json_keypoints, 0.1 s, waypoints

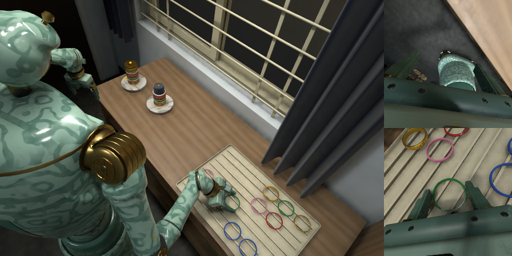R 299 -535 27, 22 -70 -68, -95 -30 0, 67. L 423 279 166, 1 0 -100, 17 -98 0, 110. Base. Camera -132 -501 980, 58 23 -78, 42 -90 5
{"right": {"points": [272.6, -450.6, 108.4, 340.1, -521.6, 26.5, 256.9, -547.7, 26.9]}, "left": {"points": [421.7, 279.1, 285.5, 434.0, 215.3, 165.5, 411.5, 343.4, 165.5]}, "base": [0.0, 0.0, 0.000]}

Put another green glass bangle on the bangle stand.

{"right": {"points": [271.6, -451.0, 110.0, 338.7, -521.7, 28.3, 258.7, -547.6, 28.4]}, "left": {"points": [422.2, 278.9, 285.4, 434.5, 215.1, 165.3, 412.0, 343.2, 165.4]}, "base": [0.3, -0.7, 0.001]}
